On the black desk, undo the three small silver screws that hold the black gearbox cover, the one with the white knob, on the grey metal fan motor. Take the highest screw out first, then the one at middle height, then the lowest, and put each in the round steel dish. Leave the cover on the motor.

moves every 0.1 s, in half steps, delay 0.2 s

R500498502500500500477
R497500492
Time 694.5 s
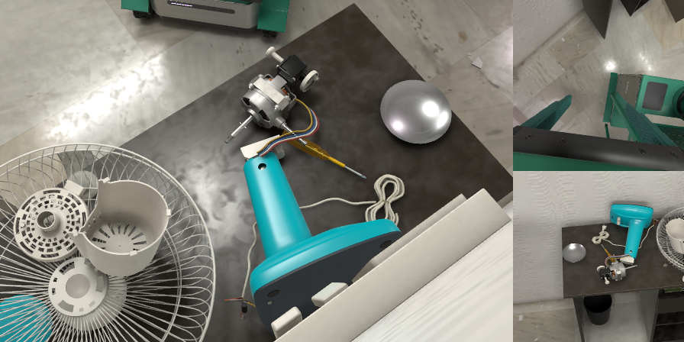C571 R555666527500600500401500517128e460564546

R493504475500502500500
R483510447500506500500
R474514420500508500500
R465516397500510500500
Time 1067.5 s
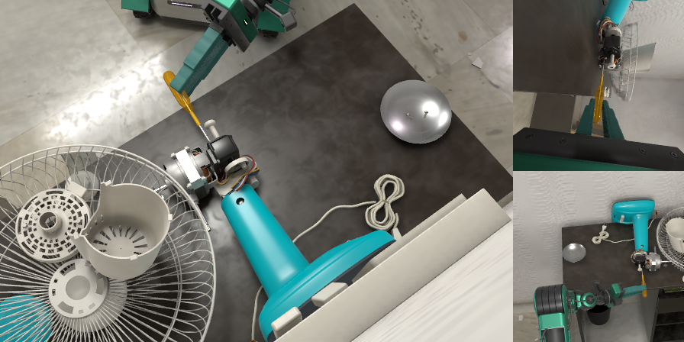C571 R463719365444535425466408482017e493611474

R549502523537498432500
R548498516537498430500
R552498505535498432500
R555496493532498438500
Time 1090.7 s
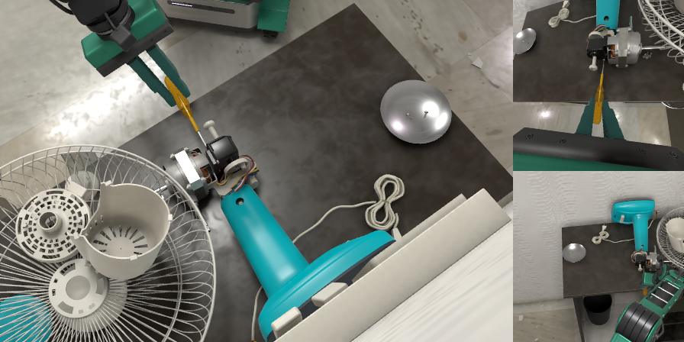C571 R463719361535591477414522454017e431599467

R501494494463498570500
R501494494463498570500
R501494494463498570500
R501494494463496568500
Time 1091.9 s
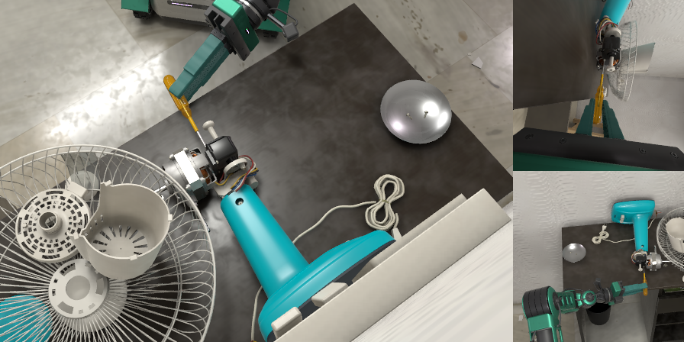C571 R461718360437518424483402491017e512632475

R500496500
R497496504500496498500
R495498507508496485500
R497498508519498466500
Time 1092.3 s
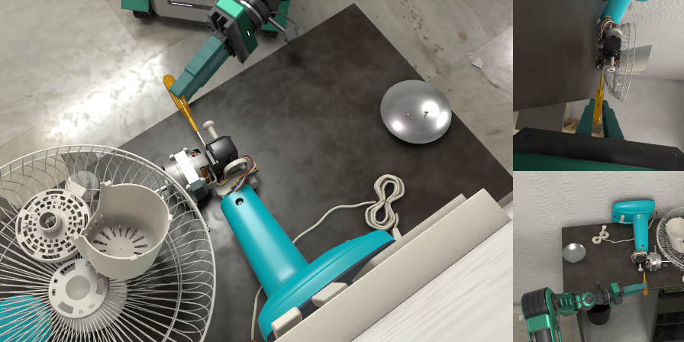C571 R461718360438517424484402492017e512631475

R497498506529500447500e403386501
R499500506537502432500e370372505
R501500504542500427500
R501496504543498421500
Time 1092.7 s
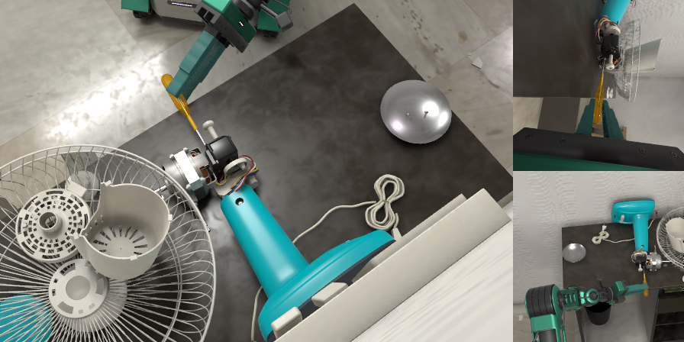C571 R460718361444538426463409481017e500615477

R505496505542498423500
R503496504540498427500
R504496503538498428500
R502496502537498432500
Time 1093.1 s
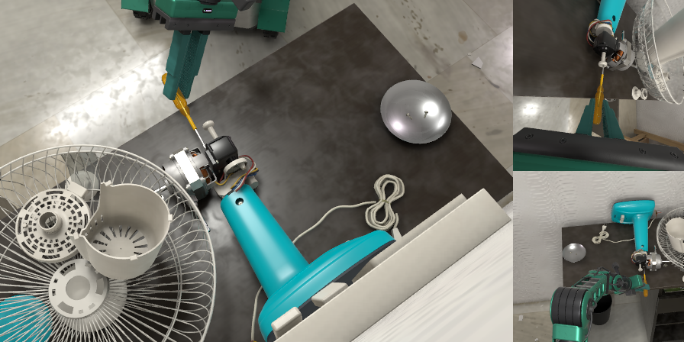C571 R461719362482583447421456458017e461591478

R498496502537498432500
R499500504535498432500
R497500504535500432500
R497498504537500430500
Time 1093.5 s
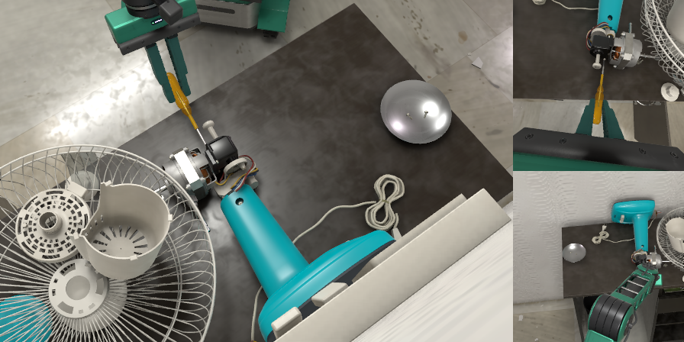C571 R462719362525593471412509453017e433597469

R497498504535500434500
R496498503530500441500
R497498504527500445500
R497500504527500447500
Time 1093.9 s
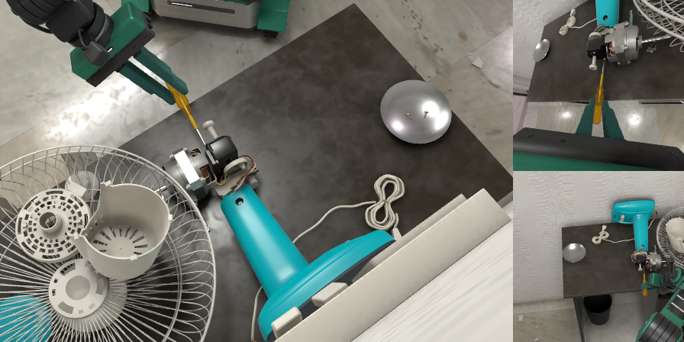C571 R462718362564576493428557461017e402622457

R497502504527500447500
R499500504527500447500e438730478
R499500504529502447500e463722487
R499498506527502451500e495700491
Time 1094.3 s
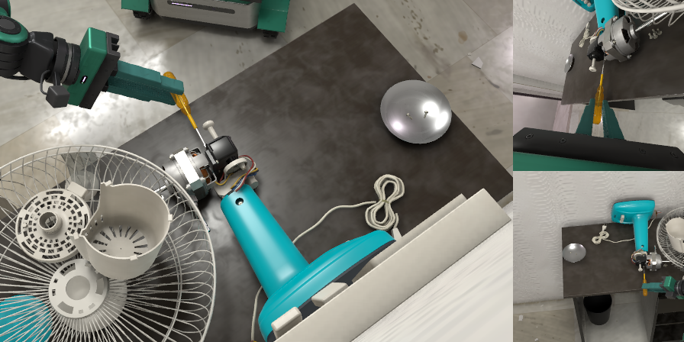C571 R462718362587548506454585475017e383658453

R501500506521500460500e519666490
R501500504511500477500
R504500501
hold
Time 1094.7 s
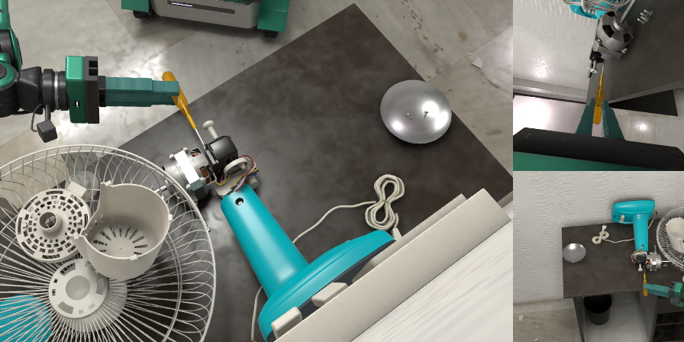C571 R462717362597520511481598490017e379681453

hold
hold
hold
hold
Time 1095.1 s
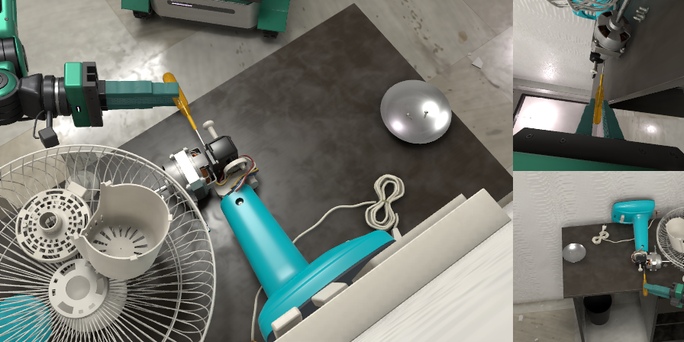C571 R462718362598516511485598492017e380685453

R500496500500494500500
R498496500500490500500
R499498504
R503496504
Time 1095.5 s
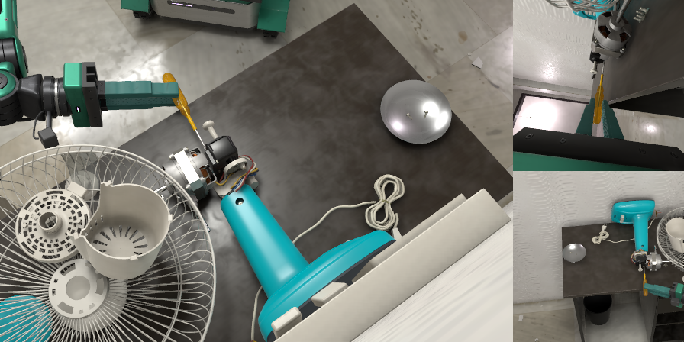C571 R462718361598516513485598492017e381686452

R506496503
hold
R508498501
R510498499
